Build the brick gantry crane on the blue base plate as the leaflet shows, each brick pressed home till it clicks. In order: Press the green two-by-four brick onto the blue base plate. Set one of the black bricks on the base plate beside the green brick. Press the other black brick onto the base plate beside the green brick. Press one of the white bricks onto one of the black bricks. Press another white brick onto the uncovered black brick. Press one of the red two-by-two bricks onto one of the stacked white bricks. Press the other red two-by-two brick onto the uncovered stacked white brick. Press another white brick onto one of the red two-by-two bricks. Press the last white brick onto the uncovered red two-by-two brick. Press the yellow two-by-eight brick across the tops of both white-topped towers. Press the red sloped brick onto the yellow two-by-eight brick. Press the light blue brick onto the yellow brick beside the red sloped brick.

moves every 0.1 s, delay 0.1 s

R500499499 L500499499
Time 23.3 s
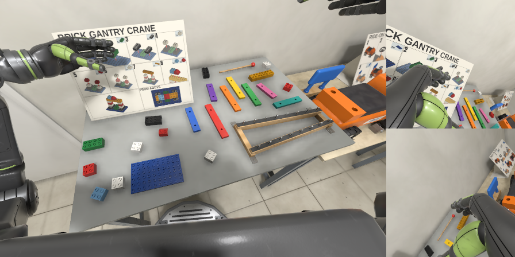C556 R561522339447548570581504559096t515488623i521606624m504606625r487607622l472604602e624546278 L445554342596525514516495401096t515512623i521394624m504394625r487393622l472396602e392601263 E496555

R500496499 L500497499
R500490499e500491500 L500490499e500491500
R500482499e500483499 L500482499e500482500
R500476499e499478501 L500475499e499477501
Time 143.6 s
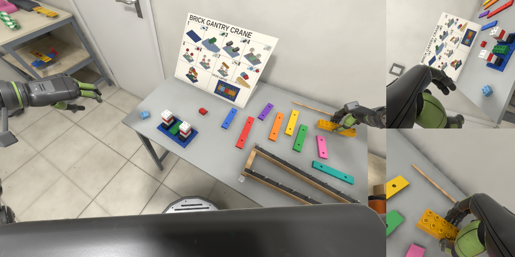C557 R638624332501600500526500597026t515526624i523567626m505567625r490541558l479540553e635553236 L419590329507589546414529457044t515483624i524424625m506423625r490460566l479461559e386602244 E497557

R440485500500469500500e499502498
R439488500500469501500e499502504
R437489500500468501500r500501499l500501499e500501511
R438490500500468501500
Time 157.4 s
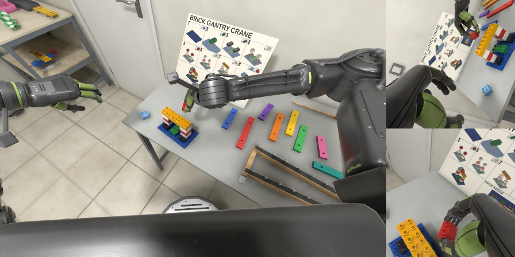C558 R493607341462592512531500595026t515527624i523568625m506568625r490543556l478542551e576552315 L419590329507589546414529457044t515483624i524424625m506423625r490460566l479461559e386602244 E497557

R482502482500528498500
R489509487500518499500
R496507493499509500500
Rt501520494i499489497m500490496
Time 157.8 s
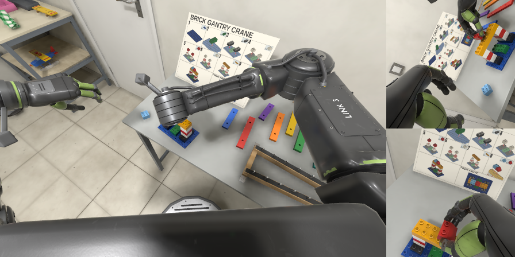C558 R487608335470592524562500578026t515527624i523568625m506568625r490543556l478542551e559557317 L420590329507589546414529457044t515483624i524424625m506423625r490460566l479461559e387602244 E497557

R502500499t501518494i499490497
R501500499
hold
Rt502520495m500491497
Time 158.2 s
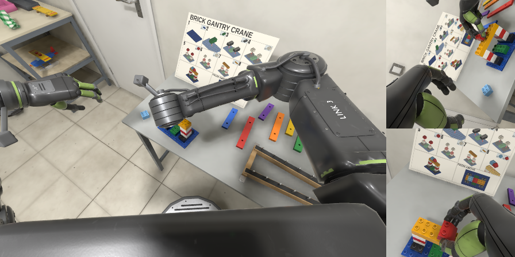C558 R486609335470592524563500577027t515526624i523567625m506567624r490543556l478542551e559557317 L420590329507589546414529457044t515483624i524424625m506423625r490460566l479461559e387602244 E497557

hold
R500500499
hold
hold
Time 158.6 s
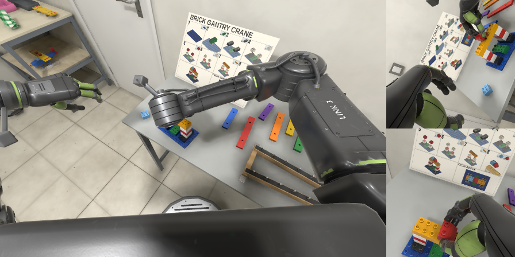C558 R486609335470592524563501578027t515526624i523567625m506567625r490543556l478542551e558557317 L420590329507589546414529457044t515483624i524424625m506423625r490460566l479461559e387602244 E497557

hold
R500499500501501501500
R499499501
R499500500501500501500
R500501499
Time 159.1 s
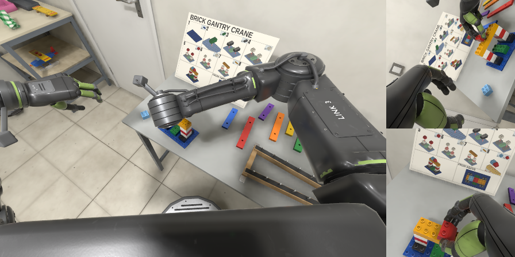C558 R485609335469592525564500577027t515526624i523567625m506567625r490543556l478542551e558557317 L420590329507589546414529457044t515483624i524424625m506423625r490460566l479461559e387602244 E497557

R501502500
hold
R501500500
R500500499
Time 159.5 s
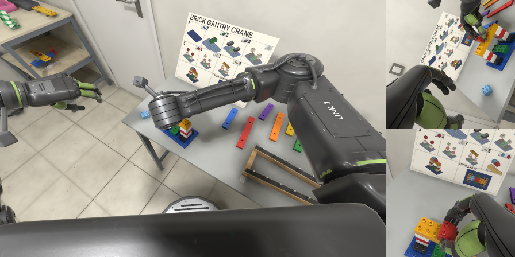C558 R485610335469592525564500577027t515526624i523567625m506567625r490543556l478542551e558558317 L420590329507589546414529457044t515483624i524424625m506423625r490460566l479461559e387602244 E497557

R500500498
R501500497t502521493
Rt503524492i499489497m499489496
R502501499t502522493m499490496
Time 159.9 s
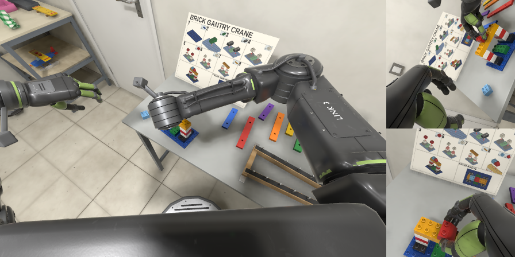C558 R485610335469592525564500577026t515527624i524568625m506568625r490543556l478542551e558558317 L420590329507589546414529457044t515483624i524424625m506423625r490460566l479461559e387602244 E497557

R501507500t502519495i499491498m500491497e499500500
R500513501t502521493i499490497m500490496
R500512501t502524492i498488497m500489496
R500508501t503527490m499489496
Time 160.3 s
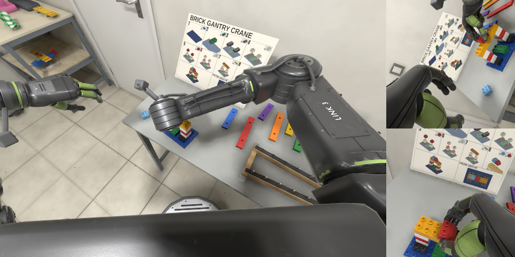C557 R485612336468591526564500577026t515526624i524567625m507567624r490543556l478542551e557559318 L420590329507588546414529458044t515483624i524424625m506423625r490460566l479461559e386602245 E497557

R501501500t503529490i498487496m499488496
R502495500
R502495500
Rt502525492i499488497m499489496
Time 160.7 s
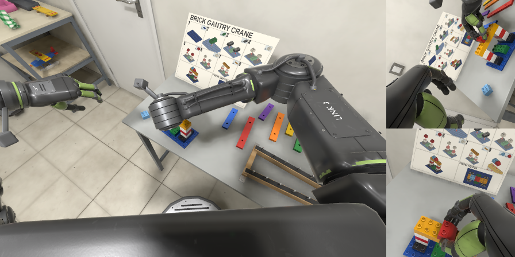C558 R485611335469592525563500577026t515527624i523567625m507567624r490543556l478542551e558558316 L420590329507589546414529457044t515483624i524424625m506423625r490460566l479461559e387602244 E497557

R501496498t502519494i499491498m499491497
hold
hold
hold
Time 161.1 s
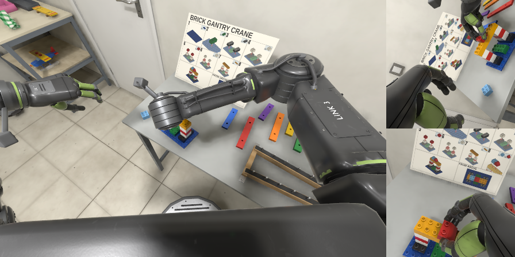C558 R485610335469592525564500577027t515527624i523568625m506568625r490543556l478542551e558558317 L420590329507589546414529457044t515483624i524424625m506423625r490460566l479461559e387602244 E497557

hold
R502498499
hold
hold
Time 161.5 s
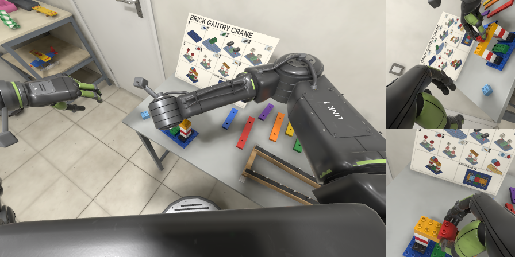C558 R485610335469592525564500577027t515527624i523568625m506568625r490543556l478542551e558558317 L420590329507589546414529457044t515483624i524424625m506423625r490460566l479461559e387602244 E497557

hold
R501500499t501510498i499495499m500495499
R501502499t500499500i500499500m500499500
Rt500498500i500502500m500502500
Rt500497500i500504500m500504500
